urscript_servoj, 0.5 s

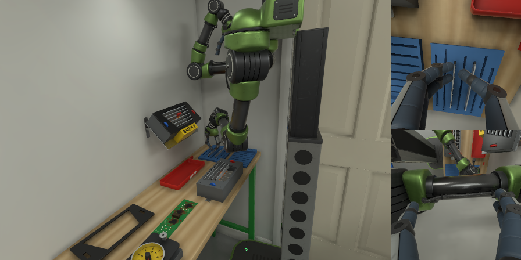R joints 2 80 130 1 111 -1, 253 -230 1513, 0 0 -100, 100 0 0, 126, tips 0 -75 146, 12 74 147, -12 74 147. L joints -61 21 83 -29 -83 -127, 379 -231 928, -7 2 -100, 99 -12 -8, 8, tips 0 13 145, 12 -12 146, -12 -12 147. Torso joints 708. Base. Camera -54 969 1471, 40 -86 -31, -92 -40 -7
servoj([0.0313, 1.3914, 2.2657, 0.0225, 1.9288, -0.0154]) # right
rq_move(0) # right
set_thumb([0.000, -0.075, 0.146]) # right
set_index([0.012, 0.074, 0.147]) # right
set_middle([-0.012, 0.074, 0.147]) # right
servoj([-1.0726, 0.3590, 1.4520, -0.5070, -1.4419, -2.2175]) # left
rq_move(239) # left
set_thumb([0.000, 0.013, 0.145]) # left
set_index([0.012, -0.012, 0.146]) # left
set_middle([-0.012, -0.012, 0.147]) # left
set_torso([0.708])
set_base([0.000, 0.000, 0.0000])

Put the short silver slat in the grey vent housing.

servoj([0.0262, 1.3931, 2.2666, 0.0187, 1.9262, -0.0130]) # right
servoj([-1.0802, 0.5944, 0.9922, -0.5383, -1.2392, -2.0898]) # left
set_base([0.000, 0.000, 0.0001])
